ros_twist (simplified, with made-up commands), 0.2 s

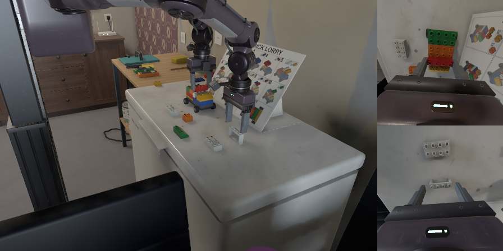R 506 -351 66, 0 0 -100, 2 100 0, 75. L 539 -48 96, 0 0 -100, 100 -1 0, 62. Base. Camera 6 -997 475, 40 79 -46, 89 -45 0

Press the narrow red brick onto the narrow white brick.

right_twist: {linear: {x: 0.000, y: 0.000, z: 0.000}, angular: {x: 0.00, y: 0.00, z: 0.00}}
right_gripper: {position: 0.075}
left_twist: {linear: {x: -0.001, y: -0.001, z: -0.009}, angular: {x: 0.00, y: 0.00, z: 0.00}}
left_gripper: {position: 0.051}
cmd_vel: {linear: {x: 0.000, y: 0.000}, angular: {z: 0.00}}
